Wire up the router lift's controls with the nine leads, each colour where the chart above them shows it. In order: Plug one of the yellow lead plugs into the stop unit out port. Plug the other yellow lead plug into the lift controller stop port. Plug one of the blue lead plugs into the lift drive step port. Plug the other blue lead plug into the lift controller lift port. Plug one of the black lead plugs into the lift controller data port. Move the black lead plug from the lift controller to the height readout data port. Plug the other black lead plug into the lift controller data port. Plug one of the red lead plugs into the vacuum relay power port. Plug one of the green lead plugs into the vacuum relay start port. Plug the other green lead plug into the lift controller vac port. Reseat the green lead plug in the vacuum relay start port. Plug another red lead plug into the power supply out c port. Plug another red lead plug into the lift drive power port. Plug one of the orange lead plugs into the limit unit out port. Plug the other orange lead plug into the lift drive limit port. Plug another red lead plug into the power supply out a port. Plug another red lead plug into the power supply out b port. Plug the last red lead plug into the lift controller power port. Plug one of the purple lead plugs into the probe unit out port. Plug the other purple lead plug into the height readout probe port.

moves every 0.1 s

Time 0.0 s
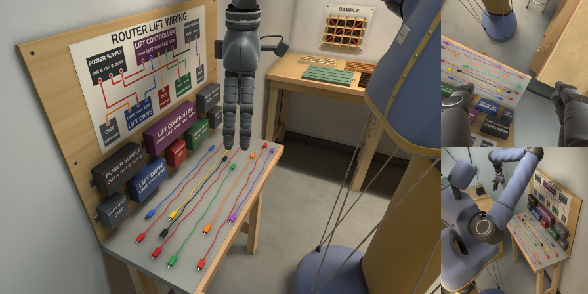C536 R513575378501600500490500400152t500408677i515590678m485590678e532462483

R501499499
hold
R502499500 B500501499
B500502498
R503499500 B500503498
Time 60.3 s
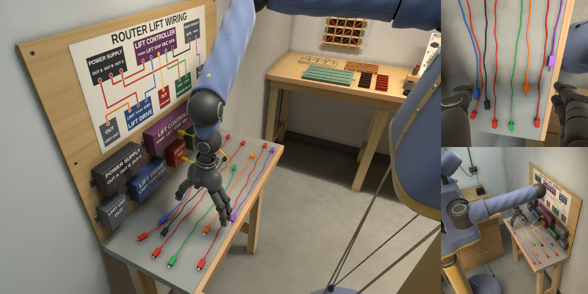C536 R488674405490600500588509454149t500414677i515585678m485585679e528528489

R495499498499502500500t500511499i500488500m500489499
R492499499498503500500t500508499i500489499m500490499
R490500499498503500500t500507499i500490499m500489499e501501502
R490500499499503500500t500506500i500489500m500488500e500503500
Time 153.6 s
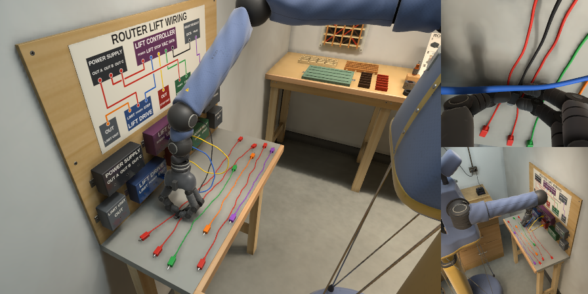C536 R467693415494598480595500470011t500483658i515519657m485514661e531540494

Rt500524483i500480491m500478486
Rt500524483m500476486
R502500499t500524483i500488494m500475485
Rt500525483i500487494
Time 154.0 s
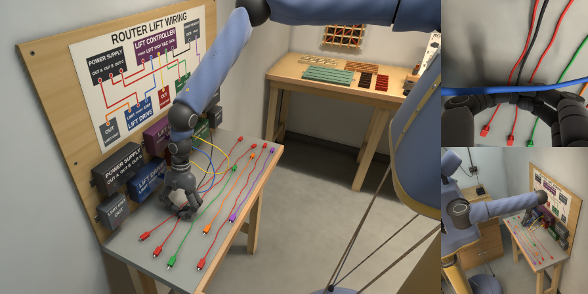C536 R467693415494598480595500470008t500484658i515514656m485515661e531540495

Rt500525482m500474484
R502500499
R502500499
Rt500526482i500486493m500473484
R501499499e498498496
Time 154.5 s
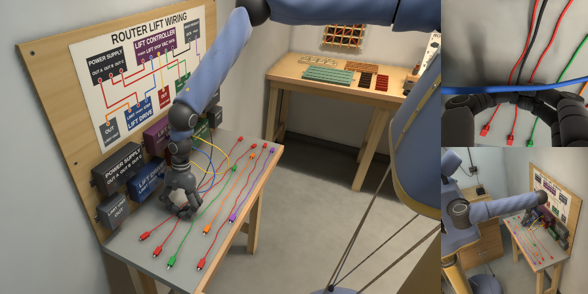C536 R467693415494598480595500470007t500485659i515514657m485515662e531539495

Re498498496
Rt500526481i500484492m500472483
R501500499t500524482i500486492m500473484
Rt500526480i500484491m500471482
R501499499
R501494499
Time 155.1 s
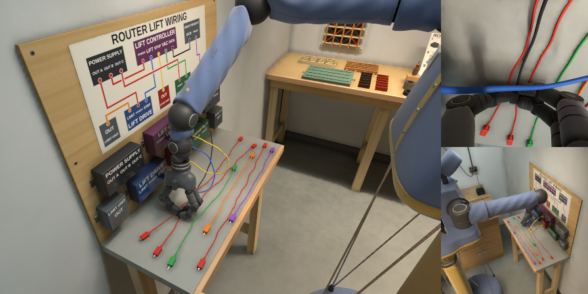C536 R467693415494598480595500470007t500485660i515514658m485515663e531538494

R501488499
R500484499t500524482i500486492m500473484
R501485499t500521485i500489494m500476486
R501490498t500520486i500490495m500477487
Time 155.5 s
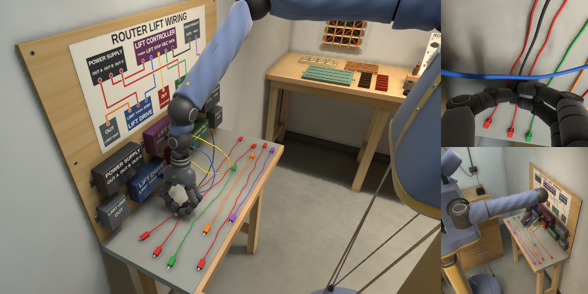C536 R467688415494598480595500470007t500485660i515514658m485515663e531534496

hold
hold
hold
hold
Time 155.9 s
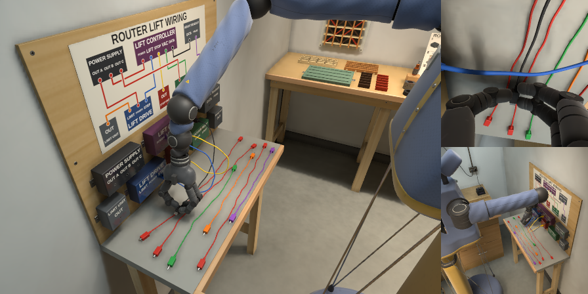C536 R467687415494598480595500470007t500485660i515514658m485515663e531534496

R509496497500503500500
R518492493500506500500
R531487489500511500500
R542483486500514500500e509497517
